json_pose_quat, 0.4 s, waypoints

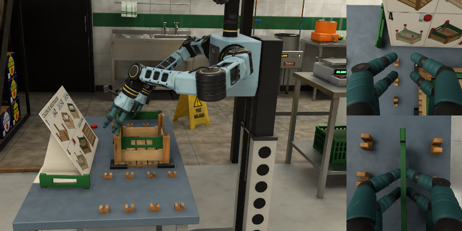R 473 -381 43, 50 4 -87, 8 -100 0, 1, tips 19 -10 128, 19 8 128, -19 8 129, -19 -9 129. L 543 248 200, 50 1 -86, 1 -100 -1, 21, tips 19 18 131, 19 -19 131, -19 -19 131, -19 18 131. Base. Camera 460 1591 665, -10 -95 -30, -99 10 2
{"right": {"position": [0.473, -0.381, 0.043], "rotation": [0.011, -0.965, -0.036, -0.259], "gripper": 0.001, "thumb": [0.019, -0.010, 0.128], "index": [0.019, 0.008, 0.128], "middle": [-0.019, 0.008, 0.129], "ring": [-0.019, -0.009, 0.129]}, "left": {"position": [0.543, 0.248, 0.200], "rotation": [0.004, -0.966, -0.005, -0.260], "gripper": 0.021, "thumb": [0.019, 0.018, 0.131], "index": [0.019, -0.019, 0.131], "middle": [-0.019, -0.019, 0.131], "ring": [-0.019, 0.018, 0.131]}, "base": [0.000, 0.000, 0.000]}

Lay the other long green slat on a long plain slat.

{"right": {"position": [0.472, -0.377, 0.103], "rotation": [0.013, -0.965, -0.045, -0.259], "gripper": 0.000, "thumb": [0.019, 0.014, 0.113], "index": [0.019, -0.028, 0.100], "middle": [-0.019, -0.029, 0.099], "ring": [-0.019, 0.029, 0.098]}, "left": {"rotation": [0.003, -0.966, -0.005, -0.260], "middle": [-0.019, -0.018, 0.131]}}
